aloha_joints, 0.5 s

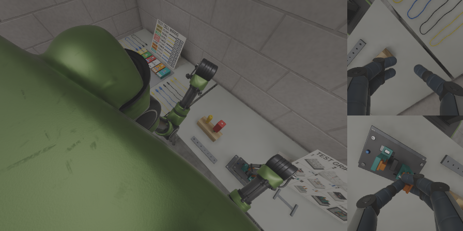R joints 0 -7 123 -26 -96 -131, 423 -253 158, -7 12 -99, -55 82 14, 0, tips 0 -9 145, 12 3 144, -12 12 146. L joints 4 11 130 -23 -105 -157, 492 292 301, 0 0 -100, 77 64 0, 29, tips 0 24 145, 12 -22 146, -12 -23 147. Torso joints 724. Base. Camera 74 46 888, 29 33 -90, 75 -66 0
[0.075, 0.190, 2.260, -0.395, -1.828, -2.741, 0.23, 0.000, 0.024, 0.145, 0.012, -0.022, 0.146, -0.012, -0.023, 0.147, 0.001, -0.117, 2.155, -0.455, -1.678, -2.293, 0.00, 0.000, -0.009, 0.145, 0.012, 0.003, 0.144, -0.012, 0.012, 0.146, 0.724, 0.000, 0.000, 0.000]

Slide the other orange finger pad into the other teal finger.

[0.075, 0.191, 2.259, -0.395, -1.827, -2.741, 0.23, 0.000, 0.024, 0.145, 0.012, -0.023, 0.146, -0.012, -0.023, 0.146, 0.003, -0.161, 2.175, -0.449, -1.614, -2.261, 0.00, 0.000, -0.004, 0.143, 0.012, 0.002, 0.144, -0.012, 0.001, 0.142, 0.724, 0.000, 0.000, 0.000]
